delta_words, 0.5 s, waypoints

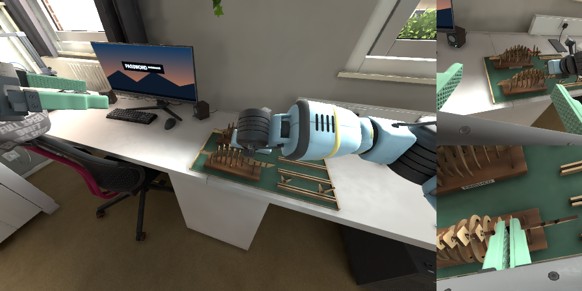R 116 348 383, 19 80 56, 95 0 -32, 4. L -238 100 263, 60 37 70, 76 0 -65, 110. Base. Camera 1182, 0 65 76, 100 0 0

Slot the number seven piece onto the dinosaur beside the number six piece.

R right 2 down 26 away 1 tipnear 2 close 4 L right 0
